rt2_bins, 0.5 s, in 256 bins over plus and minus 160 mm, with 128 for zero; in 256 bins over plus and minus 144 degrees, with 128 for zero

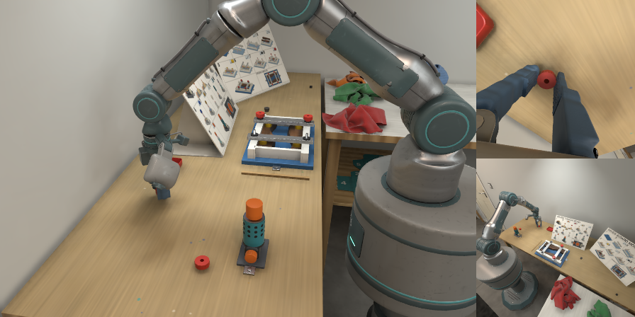R 659 16 36, 1 -1 -100, -52 86 -1, 30. Base. Camera 355 831 598, 12 -87 -48, -99 -13 0

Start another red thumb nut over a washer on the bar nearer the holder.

0 77 48 147 128 128 152 255 128 128 128
